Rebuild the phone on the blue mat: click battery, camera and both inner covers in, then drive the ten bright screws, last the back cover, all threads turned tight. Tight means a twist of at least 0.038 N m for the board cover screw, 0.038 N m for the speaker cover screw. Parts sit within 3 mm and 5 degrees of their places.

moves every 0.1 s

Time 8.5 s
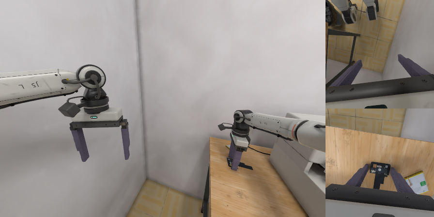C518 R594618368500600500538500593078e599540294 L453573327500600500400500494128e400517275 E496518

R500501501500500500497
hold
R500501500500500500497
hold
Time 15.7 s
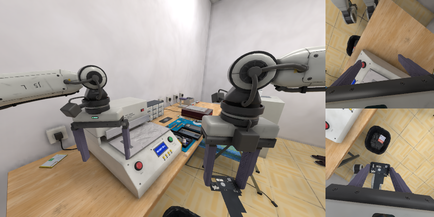C518 R539570303500600500600500491070e604500268 L453573328500600500400500494128e399517274 E496518

L499500499 B500500458
B500500464
B500500471
B500500478
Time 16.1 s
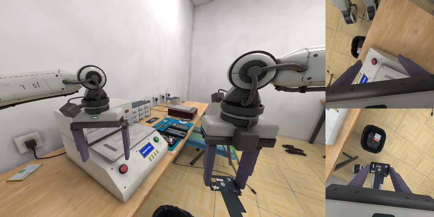C518 R539570303500600500600500491070e604499267 L453573327500600500400500494128e399517275 E496518

R499500500500499500500 B500500485
L499500500 B500500492
hold
hold
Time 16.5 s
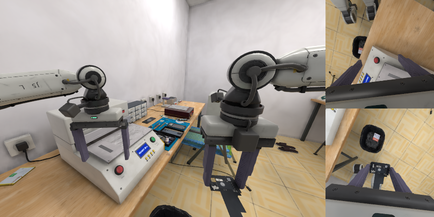C518 R539570303500600500600500492070e605500266 L453573328500600500400500494128e400517275 E496518

hold
hold
L476506493497483499460
L451512485495466499460
L442514482494461498460
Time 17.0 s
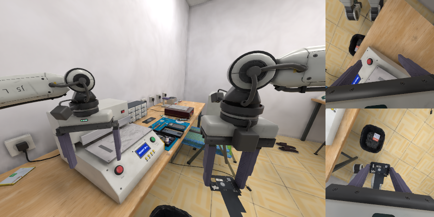C518 R539570303500600500600500492070e605500266 L442576324501600497405500469128e392519271 E496518

L445513483494461497500e465513469
L445514486494460496474e469513468
L444514490495460496500
L444514496496459496500
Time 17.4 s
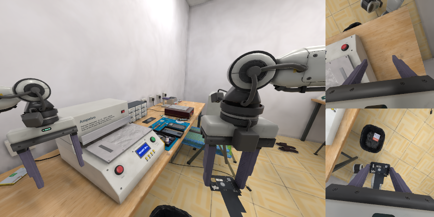C518 R539570303500600500600500492070e605500266 L417582318512599492440501420088e378526256 E496518

L445514502497458495500
L445515509498458494500
L445515515499458494500
L447514521500458494500e494509490
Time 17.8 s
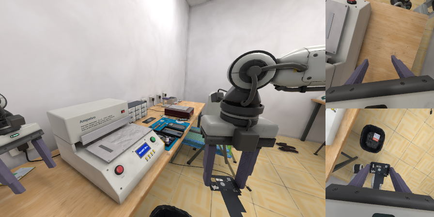C518 R539570303500600500600500492070e605500266 L393588322524597500502500400081e371534247 E496518

L447514525501458494500e497506496
L447514527503458495500e498505499
L446514528504459496500
L445513529505459496500
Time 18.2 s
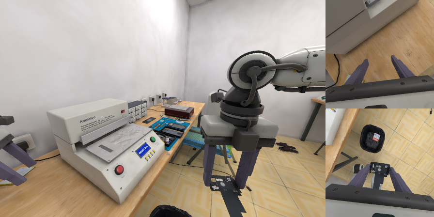C518 R539570303500600500600500492070e605500266 L369595332527594520561499421081e370537247 E496518

L445513530506458497500
L444513529506458498500
L443513528507459498500
L445516527507460500500
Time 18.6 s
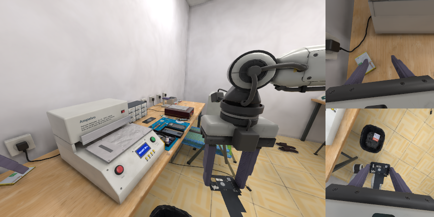C518 R539570303500600500600500492070e605499266 L347600343515591538594499466081e371540250 E496518

L451519524507464501500
L470523516505478501500
L489524508
L499519504
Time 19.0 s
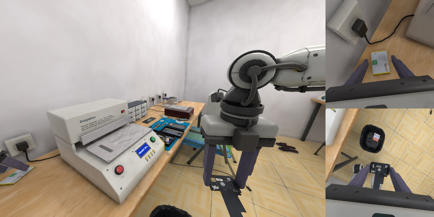C518 R539570303500600500600500492070e605499266 L330611350497588547600499509081e373545256 E496518

L501512503
L501505502
hold
hold
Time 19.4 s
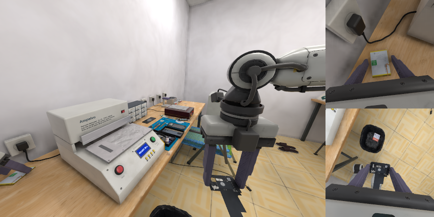C518 R539570303500600500600500492070e605499266 L330614351496588548600500508081e373547256 E496518

hold
L499505499
L499509499500500500497
hold
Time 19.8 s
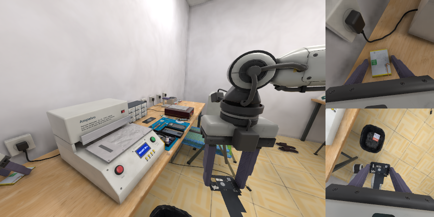C518 R539570303500600500600500492070e605499266 L330616351496588548600500508081e373547256 E496518

L500502500
L500500500500500500497
L500500500500500500497
L500500500500500500497
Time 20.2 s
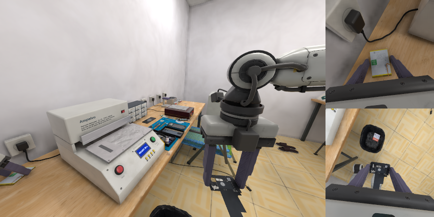C518 R539570303500600500600500492070e605499266 L330616351496588548600500508075e373548256 E496518

L500500500500500500497
L500500500500500500497
L500500500500500500497
L500500500500500500497
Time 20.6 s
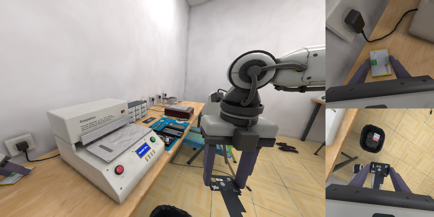C518 R539570303500600500600500492070e605499266 L329616351496588548600500508068e373548256 E496518

L500500500500500500497
L500500500500500500497
hold
L500500500500500500497
hold
L500496500500500500497
L500491500
L500486500
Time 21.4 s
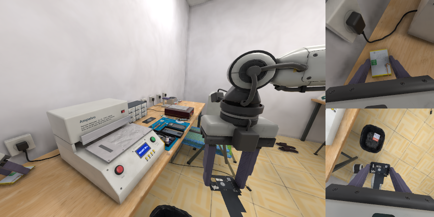C518 R539570303500600500600500492070e605499266 L330615351496588548600500508067e373547256 E496518

L500484500
L500487500
L500492500
L500496500
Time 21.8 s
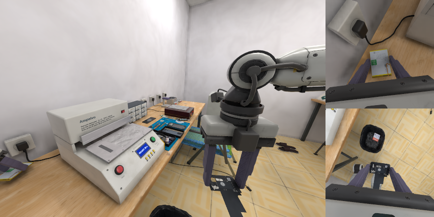C518 R539570303500600500600500492070e605499266 L329609351496588548600500508067e373545255 E496518

hold
hold
L513483493e492484482
L526465487e487476465
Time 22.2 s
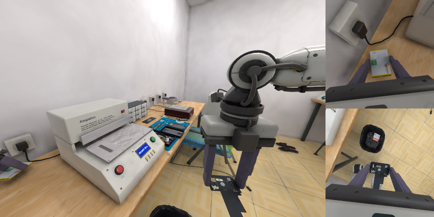C518 R539570303500600500600500492070e605499266 L332606349496588548600500508067e372542252 E496518

L534457484e488482462
L538460485499501500500e491492470
L545465487499513500500e494497480
L552469489500528500500e497496489
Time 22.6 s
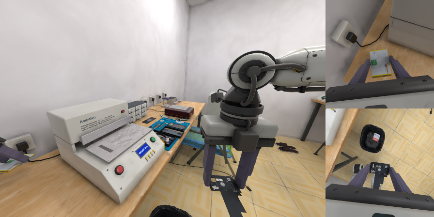C518 R539570303500600500600500492070e605500266 L349589343499588548600501500067e367537238 E496518

L557474491500537499500
L560478491499539499500
L561481489499539500500
L561483485500540500500
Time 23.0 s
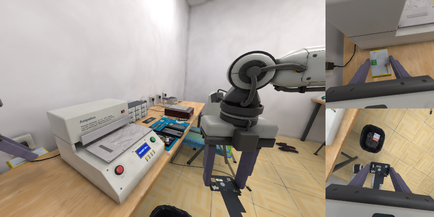C518 R539570303500600500600500492070e605500266 L374579339525588541585501447067e368535239 E496518

L560485480500542499500
L557487475499544499500
L556490469499546499500e507491514
L553492465500547499500e507491513
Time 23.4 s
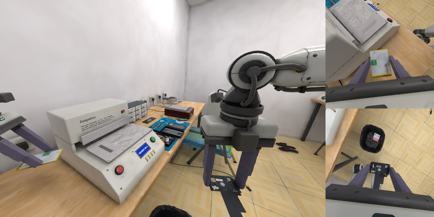C518 R539570303500600500600500492070e605499266 L396574330542588521543500410067e370532244 E496518

L550494461500547499500e508491515
L548496459499547499500
L546496458499546500500
L545496458500546500500
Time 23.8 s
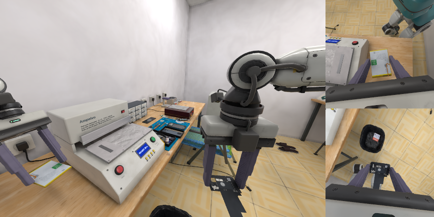C518 R539570303500600500600500492070e605499266 L418572313546588488474500404067e373529250 E496518

L544496459499546499500
L543496460499546499500e518487524
L542497461499546499500e522485526
L541496462499545500500e526486528
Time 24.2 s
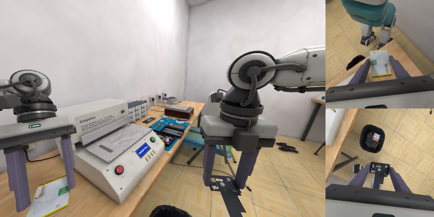C518 R539570303500600500600500492070e605499266 L439570292523588459413500451067e381524260 E496518

L537497467499541500500e528487527
L531497473500534499500
L522498481500524499500
L514499488499515499500
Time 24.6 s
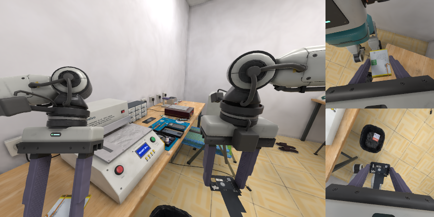C518 R539570303500600500600500492070e605499266 L453569280499588453400499502067e392519270 E496518

L507499494499507499500
hold
hold
hold
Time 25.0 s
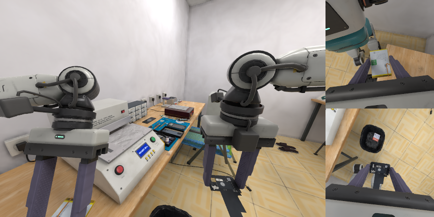C518 R539570303500600500600500492070e605500266 L455568279496588452400500508067e394519272 E496518

L500500501500500500500 B500500498
B498500491
L500500500 B494500480
B491500468
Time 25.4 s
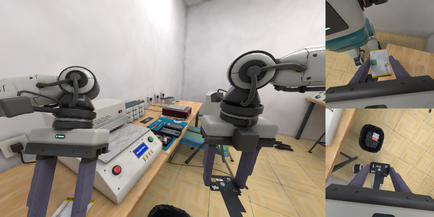C518 R539570303500600500600500492070e605499266 L455569279496588452400500508067e394519272 E496518

R501500499 B488500456
L501500500 B486501447
B484501439
B482501432
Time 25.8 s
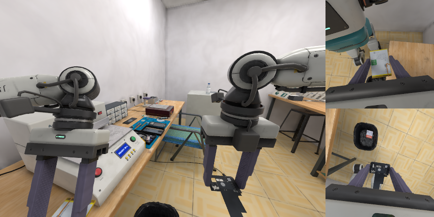C518 R539570303500600500600500492070e605500266 L455569279496588452400500508067e394519272 E496518

B481501428
R501499499 B480502425
L500500501 B480502425
R500500500 B480501426
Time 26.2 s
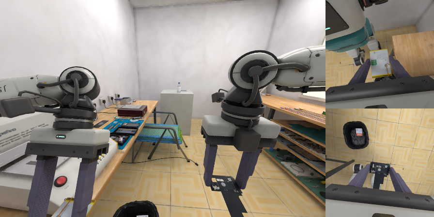C518 R540570303500600500600500492070e605500266 L455569279496588452400500508067e394519272 E496518

L500500500 B481501429
B483501435
B485501442
B487501450
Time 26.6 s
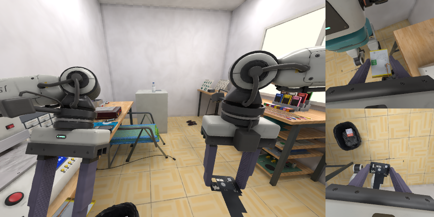C518 R540570303500600500600500492070e605500266 L455569279496588452400500509067e394519272 E496518

B490501460
R499500500 B493500472
L499500500 B496500484
R499500501 B499500493
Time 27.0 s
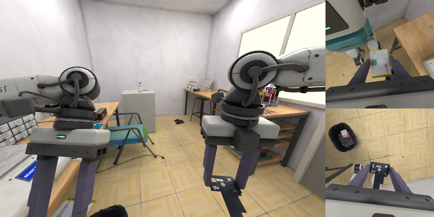C518 R539570303500600500600500492070e605500266 L455569279496588452400500509067e394519272 E496518

B506500492
B516500483
B526499470
B534498459
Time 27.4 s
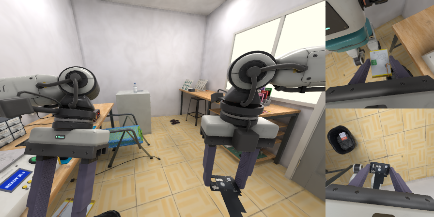C518 R539570303500600500600500492070e605500266 L455569279496588453400500508067e394519272 E496518

R501500500 B542498450
B549498442
B555497435
R501501500 L501500501 B559496429
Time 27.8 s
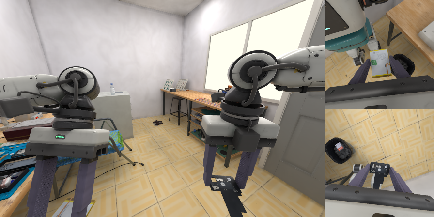C518 R539570303500600500600500492070e605500266 L455569279496588453400500508067e394519272 E496518

B562495425
B564495424
B564496424
B562496425
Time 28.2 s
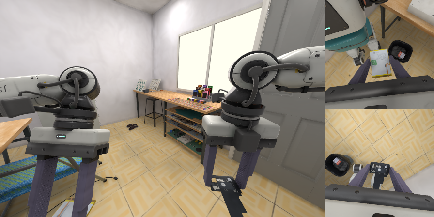C518 R540570303500600500600500492070e605500266 L455569279496588452400500508067e394519272 E496518

B560496428
B556496434
B550497440
B543498448
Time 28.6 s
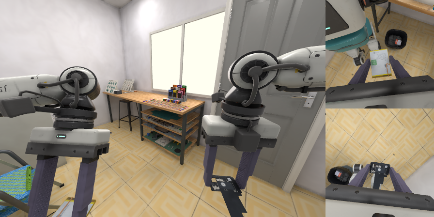C518 R540570302500600500600500492070e605500266 L455569279496588452400500508067e394519272 E496518

B536498457
R499499500 B527499468
B518500479
L499499498 B508500490
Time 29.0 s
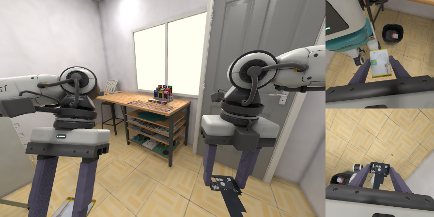C518 R539570303500600500600500492070e605500266 L455569279496588452400500508067e394519272 E496518

R499500499 B503500499
B503500505
B506500510
R500500501 B510500514
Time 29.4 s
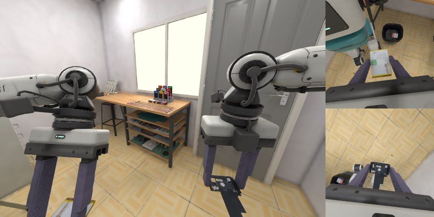C518 R539570303500600500600500492070e605500266 L455568279496588452400500508067e394519272 E496518

B514500518
B517501523
L499500500 B520501528
R499500500 B523501532
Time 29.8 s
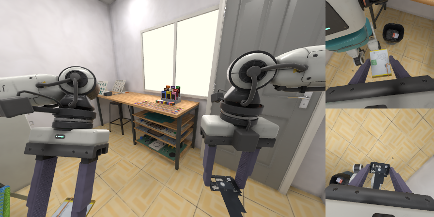C518 R539570303500600500600500492070e605500266 L455568279496588453400500508067e394519272 E496518

B526500535
B528501539
B531501544
B534502548
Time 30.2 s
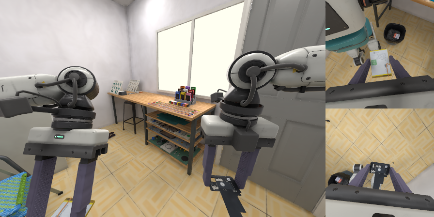C518 R539570303500600500600500492070e603500270 L454568279496588453400500508067e392519271 E496518

B536502551
B539502554
B541502558
R499500501 B543502562
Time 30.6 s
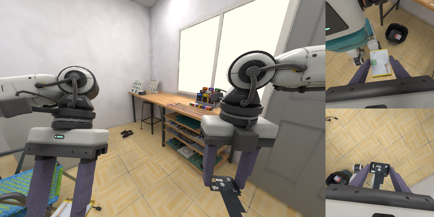C518 R539570303500600500600500492070e604500266 L454568279496588453400500508067e394519272 E496518

B546503565
L499500500 B548503567
B550503570
B551503572
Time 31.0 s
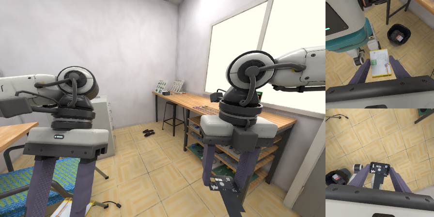C518 R539570303500600500600500492070e604499266 L454568279496588452400500508067e393519272 E496518

B553504575
B555504577
B556504579
B557504580
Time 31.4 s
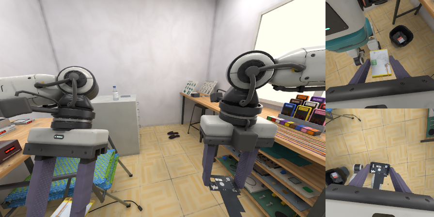C518 R539570303500600500600500492070e604499266 L454568279496588452400500508067e393519271 E496518

B558505582
B559505583
B559505584
B560504584
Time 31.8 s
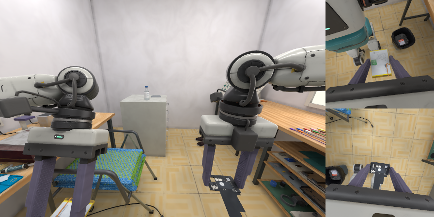C518 R539570303500600500600500492070e604499266 L454568279496588452400500508067e393519271 E496518

B560504585
B560505585
B560505585
B560505585
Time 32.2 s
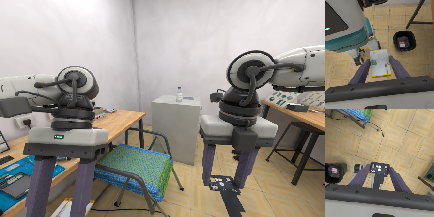C518 R539570303500600500600500492070e602499273 L454568279496588452400500508067e391519271 E496518

B560505585
B560505584
B559504583
B558504582
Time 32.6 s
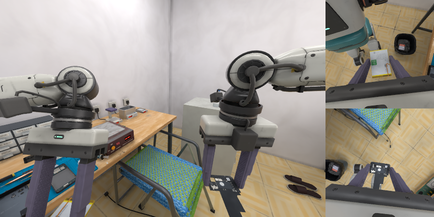C518 R539570303500600500600500492070e604499266 L454569279496588452400500508067e394519271 E496518

B557504580
B556504578
B554504577
B552504575
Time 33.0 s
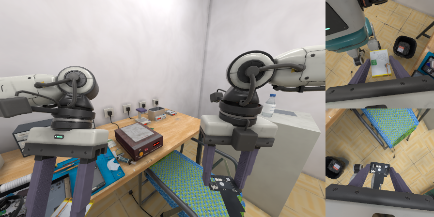C518 R539570303500600500600500492070e604499266 L454568279496588452400500508067e393519271 E496518

B551503572
B550503569
B548503567
B546503565
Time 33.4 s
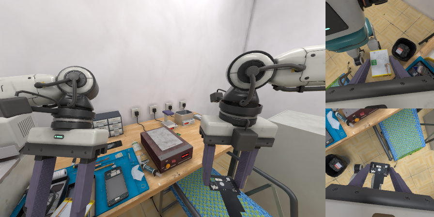C518 R539570303500600500600500492070e604499266 L454568279496588452400500508067e393519271 E496518

B543502561
B541502558
B539502555
R500500500 L500500500 B536502551
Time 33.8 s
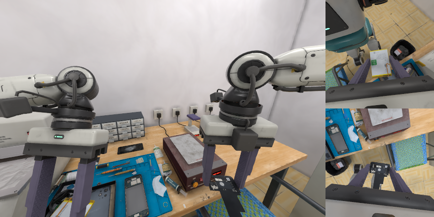C518 R539570303500600500600500492070e604499266 L454568279496588452400500508067e394519271 E496518

B533502547
B531501543
B528501539
B525501536
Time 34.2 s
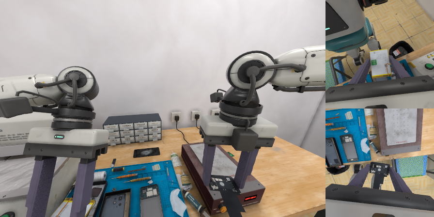C518 R539570303500600500600500492070e604499269 L454569279496588452400500508067e393519271 E496518

B522501532
B519500527
B516500522
R501500499 B513500518
